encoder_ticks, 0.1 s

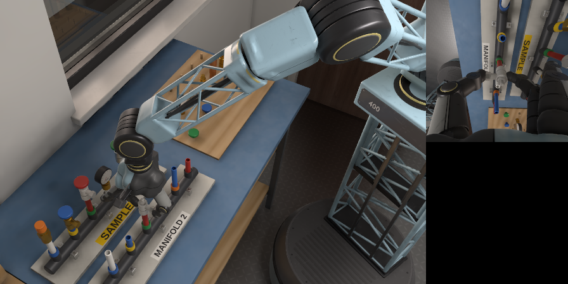R joints -1 54 -29 87 31 46 25, 782 -229 189, 1 -2 -100, 44 -90 2, 38, tips 0 -33 175, 30 105 172, 0 28 176, -30 94 177. Torso joints 710. Base. Camera 1025 362 1154, -40 -52 -75, -81 59 2
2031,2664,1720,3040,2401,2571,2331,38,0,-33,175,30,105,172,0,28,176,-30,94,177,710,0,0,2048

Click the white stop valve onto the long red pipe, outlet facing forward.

2033,2668,1722,3037,2401,2574,2331,23,0,-3,163,30,108,170,0,-15,157,-30,94,177,709,0,0,2048
